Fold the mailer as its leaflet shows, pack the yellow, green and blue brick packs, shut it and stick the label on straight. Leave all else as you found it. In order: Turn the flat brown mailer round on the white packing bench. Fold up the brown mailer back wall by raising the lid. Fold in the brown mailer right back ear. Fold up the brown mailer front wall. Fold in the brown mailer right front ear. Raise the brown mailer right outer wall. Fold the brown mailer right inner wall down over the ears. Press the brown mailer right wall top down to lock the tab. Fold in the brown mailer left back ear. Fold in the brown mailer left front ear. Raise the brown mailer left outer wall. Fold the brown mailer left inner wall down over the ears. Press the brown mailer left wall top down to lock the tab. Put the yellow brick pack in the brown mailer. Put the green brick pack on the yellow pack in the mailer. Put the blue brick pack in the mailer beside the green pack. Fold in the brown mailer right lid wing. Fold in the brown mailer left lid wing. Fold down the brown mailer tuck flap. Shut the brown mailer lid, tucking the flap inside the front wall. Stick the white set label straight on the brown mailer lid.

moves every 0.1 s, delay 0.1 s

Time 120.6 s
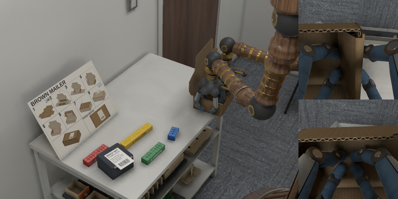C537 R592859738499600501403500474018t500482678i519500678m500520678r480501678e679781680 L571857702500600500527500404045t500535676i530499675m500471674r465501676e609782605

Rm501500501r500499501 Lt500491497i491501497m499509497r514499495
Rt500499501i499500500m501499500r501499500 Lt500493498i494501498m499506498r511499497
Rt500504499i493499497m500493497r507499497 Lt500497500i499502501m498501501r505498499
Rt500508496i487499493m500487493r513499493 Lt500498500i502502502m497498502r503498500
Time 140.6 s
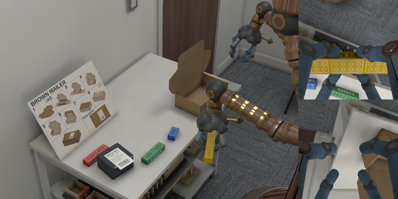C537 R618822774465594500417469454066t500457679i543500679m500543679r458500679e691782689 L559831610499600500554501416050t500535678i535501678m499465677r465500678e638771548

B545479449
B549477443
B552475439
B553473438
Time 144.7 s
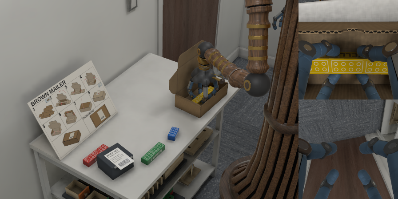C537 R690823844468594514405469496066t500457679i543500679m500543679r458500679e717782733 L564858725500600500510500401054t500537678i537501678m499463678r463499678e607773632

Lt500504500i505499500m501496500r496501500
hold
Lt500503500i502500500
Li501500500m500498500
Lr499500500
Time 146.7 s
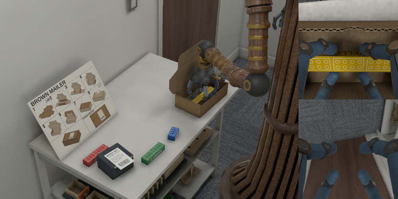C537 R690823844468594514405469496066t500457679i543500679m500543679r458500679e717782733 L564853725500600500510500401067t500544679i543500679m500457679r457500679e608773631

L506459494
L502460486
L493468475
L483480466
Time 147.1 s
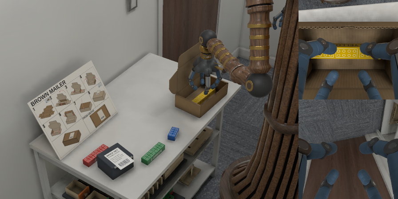C537 R690823844468594514405469496066t500457679i543500679m500543679r458500679e717782733 L564837720500600500510500401068t500544679i543500679m500456679r456500679e609770626

L475491459
L471498456500499500500
L471501456
L471501456
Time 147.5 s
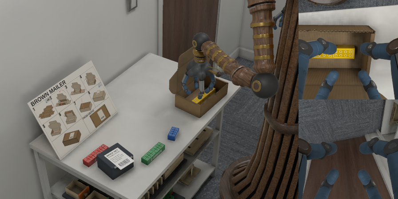C537 R690823844468594514405469496066t500457679i543500679m500543679r458500679e717782733 L552835702500600500511500401068t500544679i543500679m500456679r456500679e612764616

L471500456
L471500456
L471500456
L471500456500499501500
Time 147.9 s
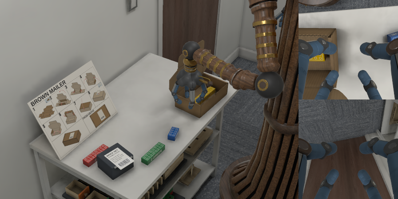C537 R690823844468594514405469496066t500457679i543500679m500543679r458500679e717782733 L540835683500600500511500401068t500544679i543500679m500456679r456500679e614758610

L471500456
L471500456
L471500457
L471500457
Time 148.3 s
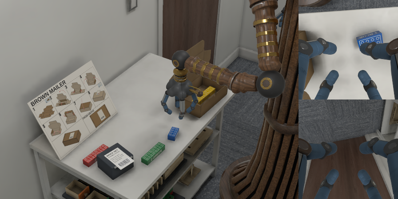C537 R690823844468594514405469496066t500457679i543500679m500543679r458500679e717782733 L527836664500600501512501401068t500544679i543500679m500456679r456500679e612754605

L472500456499499500500
L472500456
L471500456500499501500
L471499456
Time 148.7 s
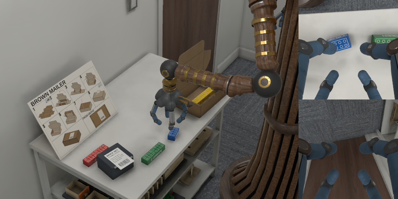C537 R690823844468594514405469496066t500457679i543500679m500543679r458500679e717782733 L514836645501600500513500401068t500544679i543500679m500456679r456500679e608751601

L472499457
L472500456
L472500457
L478499467
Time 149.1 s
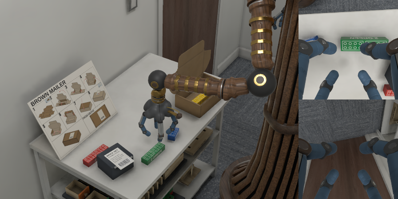C537 R690823844468594514405469496066t500457679i543500679m500543679r458500679e717782733 L502836626501600501513501401068t500544679i543500679m500456679r456500679e600747597

L490499484499499501500
L499499496
hold
hold
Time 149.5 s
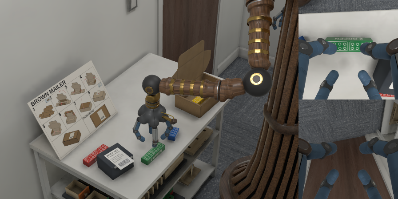C537 R690823844469594514405469496066t500457679i543500679m500543679r458500679e717782733 L499836621500600500514500401068t500544679i543500679m500456679r456500679e598746597

hold
L501500500
L502500500
hold
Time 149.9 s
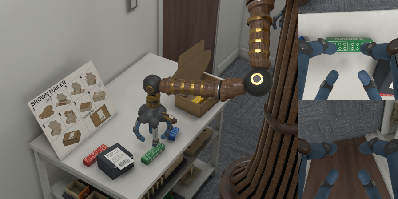C537 R690823844469594514405469496066t500457679i543500679m500543679r458500679e717782733 L499836621500600500514500401068t500544679i543500679m500456679r456500679e598746597

hold
hold
L501515499
L501530498
L501533499500501500500
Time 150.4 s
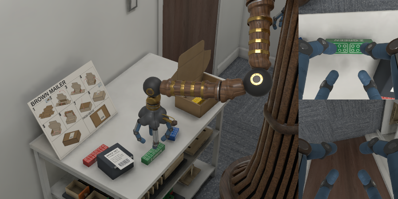C537 R690823844469594514405469496066t500457679i543500679m500543679r458500679e717782733 L499843621500600500514500401068t500544679i543500679m500456679r456500679e598748598

L501529499
L501525499
L501522499
L501517500
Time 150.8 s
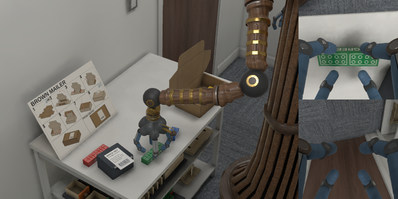C537 R690823844469594514405469496066t500457679i543500679m500543679r458500679e717782733 L499855621500600500513500401068t500544679i543500679m500456679r456500679e596751601

L501513500
L501506499
hold
hold
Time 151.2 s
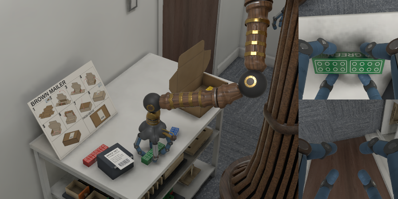C537 R690823844469594514405469496066t500457679i543500679m500543679r458500679e717782733 L499858621500600500513500401068t500544679i543500679m500456679r456500679e595752603

Lt500495500i494500500m500506500r507500500
Lt500489500i488500500m500512500r512500500
Lt500488500i487500500m500513500r513500500
Lt500499500i497500499m500503499r503500499
Lt500499498i495499496m501505496r506501496
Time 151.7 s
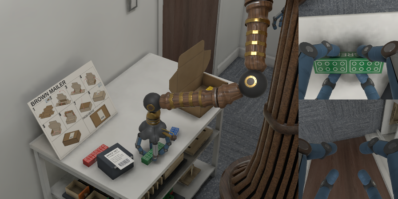C537 R690823844469594514405469496066t500457679i543500679m500543679r458500679e717782733 L499858621500600500513500401053t500536680i536501680m499464680r464499680e595752603

Lt500496496i491499494m502509494r510502494
Lt500494497i490498495m502510495
Lm502508496
Lm502507497
hold
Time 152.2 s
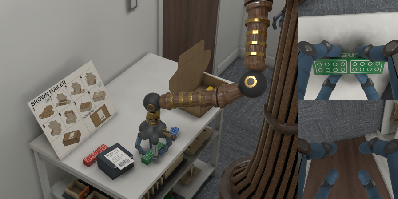C537 R690823844469594514405469496066t500457679i543500679m500543679r458500679e717782733 L499858621500600500513500401051t500537678i535501678m499466677r466499678e595752603

Lr508503497
Lm503507498
hold
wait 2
L501488499
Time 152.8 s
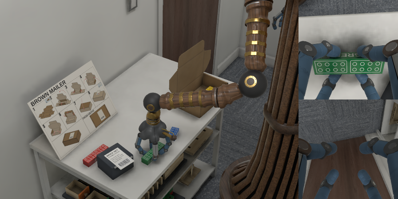C537 R690823844469594514405469496066t500457679i543500679m500543679r458500679e717782733 L499858621500600500513500401052t500537678i535501678m499465678r466499678e595752603

L501475500i492497497r508504497
L502462500
L503455503
L510458513e511492492
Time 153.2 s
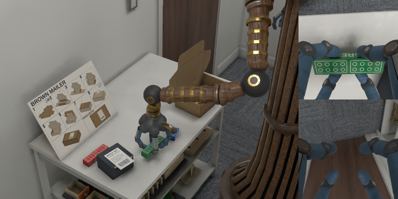C537 R690823844469594514405469496066t500457679i543500679m500543679r458500679e717782733 L500843621500600499513499401052t500537678i535501678m499465678r466499678e598748598

L519467527e516499498
L527481537
L532492544t500494497i492496497m504507497r508505497
L533497547501501499500
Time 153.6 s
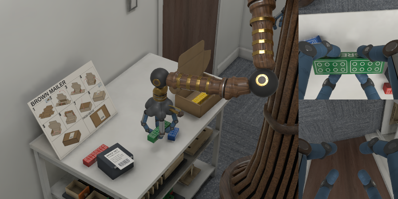C537 R690823844469594515405469496066t500457679i543500679m500543679r458500679e717782733 L510834636499600499513500401052t500537678i535501678m499465678r466499678e606749599

L533498547
L533499546
L533499546
L533498546
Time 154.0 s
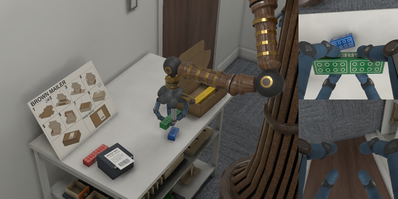C537 R690823844469594514405469496066t500457679i543500679m500543679r458500679e717782733 L523834657499600500513500401051t500536677i535501678m499465678r466500678e612752603

L533498546
L533498546500501499500
L532498546
L532498545m505507497r508506497
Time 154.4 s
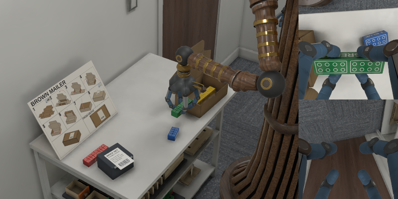C537 R690823844469594514405469496066t500457679i543500679m500543679r458500679e717782733 L537833677500600499512499401051t500536677i535501678m499465678r466500678e614756607

L532498545
L532497545501501500500
L532497545
L533498545
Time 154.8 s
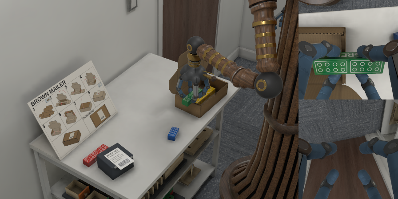C537 R690823844469594514405469496066t500457679i543500679m500543679r458500679e717782733 L551832698499600500511500401052t500537677i535501678m499465678r466500678e613762614

L532498546
L532498545500501499500
L532498545
L532498545
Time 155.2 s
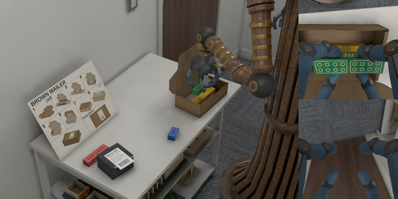C537 R690823844469594514405469496066t500457679i543500679m500543679r458500679e717782733 L564831718499600500510500401052t500537677i535501678m499465678r466500678e609769625

L530498542i491495497m506507498r507506497
L519498525
L507499508
hold
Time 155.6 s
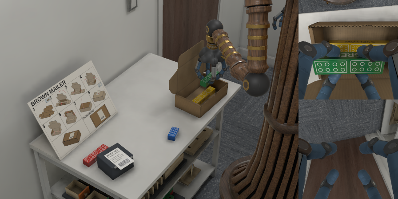C537 R690823844468594514405469496066t500457679i543500679m500543679r458500679e717782733 L573831730499600499510499401052t500537677i535501678m499465678r466500678e607774633

hold
hold
hold
hold
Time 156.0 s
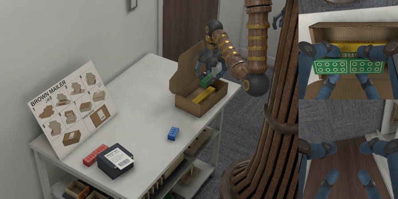C537 R690823844468594514405469496066t500457679i543500679m500543679r458500679e717782733 L572831730500600500510500401052t500537677i535501678m499465678r466500678e607774633

L499500499
hold
R500499499
hold
hold
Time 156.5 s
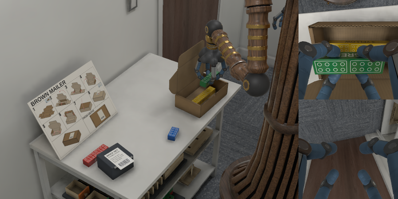C537 R690823844468594514405469496066t500457679i543500679m500543679r458500679e717782733 L572831730500600500510500401052t500537677i535501678m499465678r466500678e607774633

L497515502
L493530505
L493534505
L496529503i490495496m507508497
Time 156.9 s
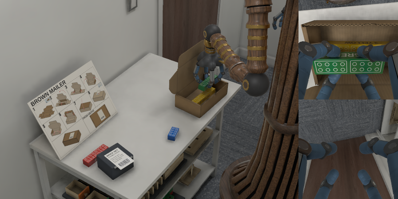C537 R690823844468594514405469496066t500457679i543500679m500543679r458500679e717782733 L570841732500600499510499401052t500537677i535501678m499465678r466500678e607775635

L498523500501501500500
L500517499
L500512499
L500508499t500495498i493496497m504506497r505504498
